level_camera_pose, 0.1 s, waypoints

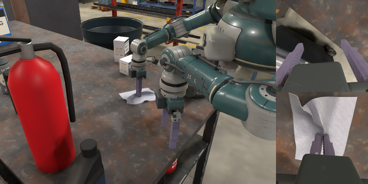R 6 546 867, 0 100 0, -37 0 93, 5. L 90 429 471, 0 100 0, -13 0 99, 80. Camera 1440, 0 53 85, 100 -1 0
R501637467500600500463500593005 L523607368500600500487500599080

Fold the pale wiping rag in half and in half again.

R502636467500600500464500593006
